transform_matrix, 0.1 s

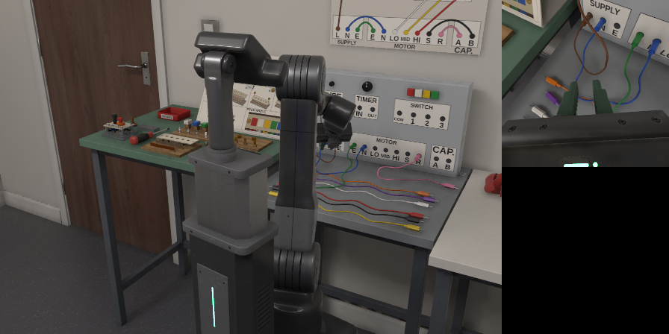R 555 213 105, 53 48 -70, 68 -73 0, 21. Base. Camera -795 -580 671, 71 59 -38, 63 -78 -2
matrix: 0.514 0.678 0.525 0.555 0.478 -0.735 0.481 0.213 0.712 0.004 -0.702 0.105; gripper: 0.021
base: 0.000 0.000 0.000

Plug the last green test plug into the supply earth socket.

matrix: 0.426 0.796 0.431 0.506 0.566 -0.606 0.559 0.228 0.706 0.005 -0.708 0.088
